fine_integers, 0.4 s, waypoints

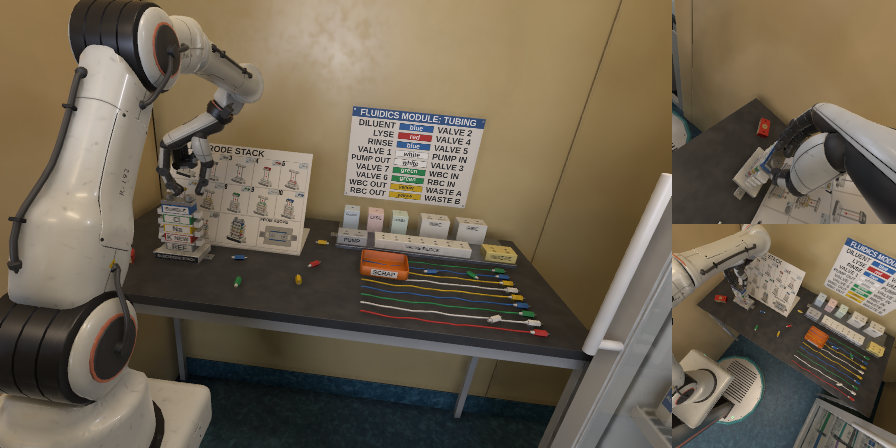R 608 116 195, -1 -1 -100, -16 99 -1, 30, tips 21 41 177, 34 93 178, 9 92 178, -14 57 94, -30 56 84. Base. Camera -233 -302 500, 92 4 -39, 8 -99 9
60846,11552,19504,2586,-31213,92,3014,2125,4082,17693,3398,9259,17800,901,9194,17825,-1381,5684,9400,-3045,5589,8421,0,0,0

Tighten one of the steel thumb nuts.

60842,11547,18128,2583,-31328,53,1472,2135,4925,17693,3397,8461,17799,900,8506,17829,-1390,5703,9409,-3003,5576,8466,16,-26,-10
